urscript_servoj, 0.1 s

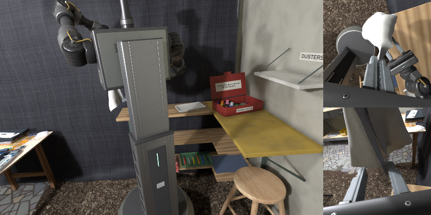R joints 57 34 -105 104 2 6 51, 429 19 160, 8 95 -30, 100 -8 0, 36. L joints 130 6 -119 120 -50 24 -123, 415 66 371, 0 0 -100, 58 -82 0, 2. Torso joints 838. Base. Camera -852 237 548, 86 -36 -36, -42 -90 -8
servoj([1.0026, 0.6011, -1.8314, 1.8164, 0.0279, 0.1117, 0.8942]) # right
rq_move(171) # right
servoj([2.2689, 0.1116, -2.0804, 2.0946, -0.8748, 0.4116, -2.1515]) # left
rq_move(249) # left
set_torso([0.838])
set_base([0.000, 0.000, 0.0000])

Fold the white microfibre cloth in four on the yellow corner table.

servoj([1.0055, 0.6018, -1.8294, 1.8118, 0.0253, 0.1180, 0.8982]) # right
rq_move(192) # right
servoj([2.2690, 0.1115, -2.0805, 2.0945, -0.8748, 0.4116, -2.1524]) # left
rq_move(251) # left
